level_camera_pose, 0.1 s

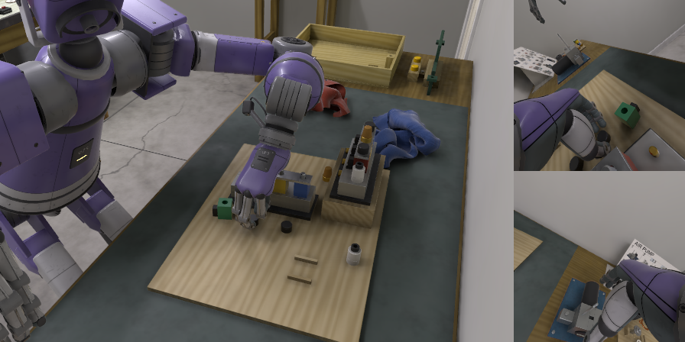R -253 355 296, 0 100 0, 84 0 -55, 96, tips 15 -12 123, 21 106 124, 4 106 125, -13 107 122. L -6 573 660, 0 100 1, 47 0 88, 24, tips 15 -27 125, 24 -67 126, 7 -66 125, -10 -41 66. Base. Camera 603, 0 58 81, 100 0 0
R437589324500600500584500445096t500500500i500500500m500500500r500500500 L499643415500600501547500588024t500500500i500500500m500500500r500500500 B500500500

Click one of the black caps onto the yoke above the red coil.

L499644415500600501547500588015t500495500i500505500m500505500r500500499
